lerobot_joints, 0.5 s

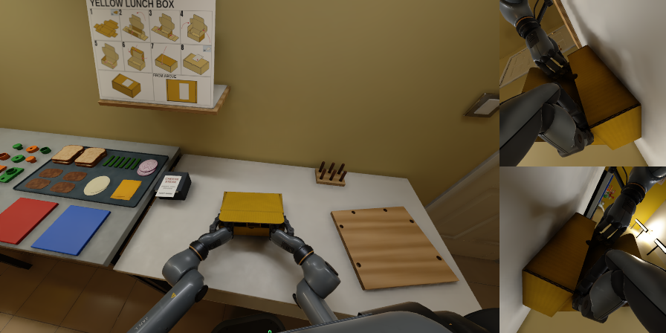R joints -38 11 -21 108 -35 19 -48, 432 -168 895, 96 -22 -18, 24 97 9, 0, tips 17 30 123, 23 44 123, 6 47 124, -14 58 120. L joints -11 32 -46 109 22 7 -88, 472 30 891, 97 -15 -17, 14 99 -9, 0, tips 17 -30 123, 23 -44 122, 6 -47 124, -14 -60 120. Torso joints 753. Base. Camera 129 -12 1508, 68 -10 -72, -15 -99 0
{"right_j1.pos": -38.1, "right_j2.pos": 11.5, "right_j3.pos": -21.4, "right_j4.pos": 107.7, "right_j5.pos": -35.3, "right_j6.pos": 18.9, "right_j7.pos": -47.6, "right_grip.pos": 0, "right_thumb_x.pos": 16.5, "right_thumb_y.pos": 30.5, "right_thumb_z.pos": 122.9, "right_index_x.pos": 23.2, "right_index_y.pos": 44.3, "right_index_z.pos": 122.8, "right_middle_x.pos": 5.6, "right_middle_y.pos": 46.8, "right_middle_z.pos": 124.1, "right_ring_x.pos": -13.6, "right_ring_y.pos": 58.4, "right_ring_z.pos": 119.9, "left_j1.pos": -11.3, "left_j2.pos": 31.6, "left_j3.pos": -46.4, "left_j4.pos": 109.0, "left_j5.pos": 21.6, "left_j6.pos": 7.0, "left_j7.pos": -88.4, "left_grip.pos": 0, "left_thumb_x.pos": 16.9, "left_thumb_y.pos": -29.6, "left_thumb_z.pos": 122.9, "left_index_x.pos": 23.2, "left_index_y.pos": -43.7, "left_index_z.pos": 122.5, "left_middle_x.pos": 5.6, "left_middle_y.pos": -46.6, "left_middle_z.pos": 124.3, "left_ring_x.pos": -13.8, "left_ring_y.pos": -60.3, "left_ring_z.pos": 120.4, "t1.pos": 752.6, "forward.pos": 0.0, "left.pos": 0.0, "turn_left.pos": 0.0}

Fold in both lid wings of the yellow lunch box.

{"right_j1.pos": -38.3, "right_j2.pos": 11.5, "right_j3.pos": -21.4, "right_j4.pos": 107.9, "right_j5.pos": -35.3, "right_j6.pos": 19.0, "right_j7.pos": -47.6, "right_grip.pos": 13, "right_thumb_x.pos": 16.2, "right_thumb_y.pos": 23.4, "right_thumb_z.pos": 122.9, "right_index_x.pos": 24.3, "right_index_y.pos": 54.9, "right_index_z.pos": 122.9, "right_middle_x.pos": 5.6, "right_middle_y.pos": 56.4, "right_middle_z.pos": 124.1, "right_ring_x.pos": -14.8, "right_ring_y.pos": 67.9, "right_ring_z.pos": 120.0, "left_j1.pos": -11.5, "left_j2.pos": 31.5, "left_j3.pos": -46.3, "left_j4.pos": 109.1, "left_j5.pos": 21.5, "left_j6.pos": 7.0, "left_j7.pos": -88.4, "left_grip.pos": 14, "left_thumb_x.pos": 16.7, "left_thumb_y.pos": -22.6, "left_thumb_z.pos": 122.9, "left_index_x.pos": 24.2, "left_index_y.pos": -55.3, "left_index_z.pos": 123.7, "left_middle_x.pos": 5.6, "left_middle_y.pos": -55.9, "left_middle_z.pos": 124.1, "left_ring_x.pos": -14.9, "left_ring_y.pos": -68.1, "left_ring_z.pos": 120.4, "t1.pos": 752.5, "forward.pos": 0.1, "left.pos": 0.0, "turn_left.pos": 0.0}
